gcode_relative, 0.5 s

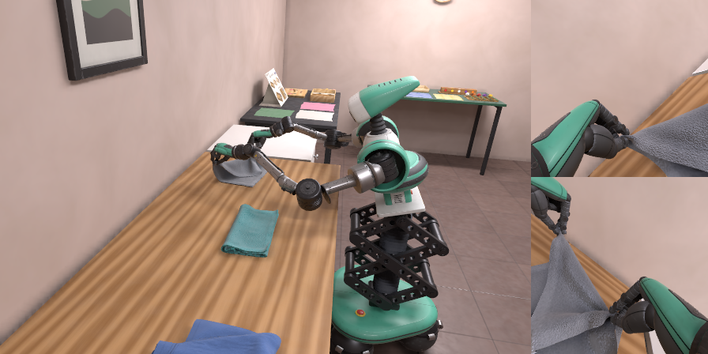R 686 -171 897, 36 2 -93, 93 3 36, 0, tips 15 36 126, 25 48 125, 4 50 125, -10 43 56, -22 42 51. L 799 65 914, 57 -20 -80, -75 27 -60, 0, tips 15 -36 125, 25 -50 125, 2 -47 125, -10 -43 56, -22 -42 51. Base. Camera 261 1647 1540, 18 -90 -39, -98 -21 3

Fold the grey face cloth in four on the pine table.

T1 G91 G1 X21.2 Y-11.7 Z-25.0 A-0.2 B2.7 C-1.2 S0.0
T2 G91 G1 X20.8 Y-11.8 Z-28.8 A0.0 B-0.1 C-0.2 S0.0
